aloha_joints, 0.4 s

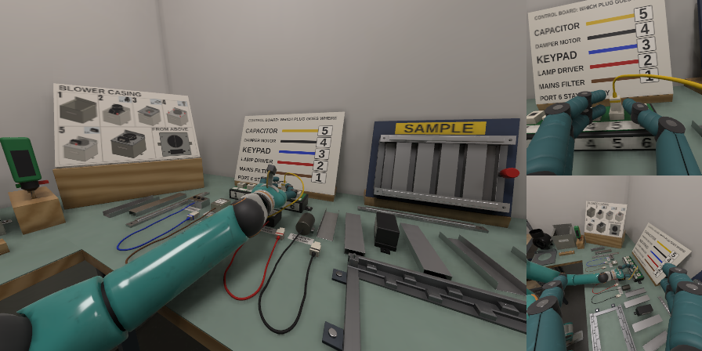R joints 75 59 -7 107 -71 79 -96, 422 -105 486, 28 86 -43, 96 -28 7, 126, tips 0 -75 146, 12 74 147, -12 74 147. L joints 30 14 -12 84 -45 -26 141, 682 219 80, 100 7 -1, 6 -98 -18, 22, tips 0 20 145, 12 -19 146, -12 -19 146. Torso joints 484. Base. Head 26 14. Camera 192 41 241, 87 43 -25, 44 -90 0
[0.529, 0.240, -0.217, 1.462, -0.787, -0.461, 2.464, 0.18, 0.000, 0.020, 0.145, 0.012, -0.019, 0.146, -0.012, -0.019, 0.146, 1.314, 1.036, -0.114, 1.868, -1.234, 1.386, -1.678, 1.00, 0.000, -0.075, 0.146, 0.012, 0.074, 0.147, -0.012, 0.074, 0.147, 0.484, 0.000, 0.000, 0.000, 0.455, 0.249]

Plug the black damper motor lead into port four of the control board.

[0.566, 0.434, -0.402, 1.642, -0.491, -0.747, 2.176, 0.17, 0.000, 0.021, 0.145, 0.012, -0.019, 0.146, -0.012, -0.018, 0.146, 1.314, 1.036, -0.115, 1.868, -1.234, 1.386, -1.677, 1.00, 0.000, -0.075, 0.146, 0.012, 0.074, 0.147, -0.012, 0.074, 0.147, 0.484, 0.000, 0.000, 0.000, 0.454, 0.246]
